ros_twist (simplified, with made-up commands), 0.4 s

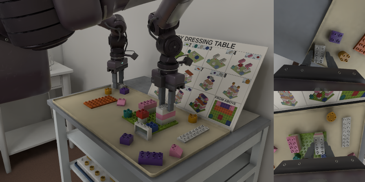R 527 -69 70, 0 0 -100, -3 -100 0, 31. L 610 323 25, 1 0 -100, -93 -38 -1, 42. Base. Camera -60 -610 422, 60 72 -35, 77 -64 0

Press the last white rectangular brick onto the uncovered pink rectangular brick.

right_twist: {linear: {x: -0.001, y: -0.001, z: 0.000}, angular: {x: 0.00, y: 0.00, z: 0.00}}
right_gripper: {position: 0.068}
left_twist: {linear: {x: 0.000, y: 0.001, z: 0.000}, angular: {x: -0.01, y: 0.01, z: 0.00}}
left_gripper: {position: 0.000}
cmd_vel: {linear: {x: 0.000, y: 0.000}, angular: {z: 0.000}}
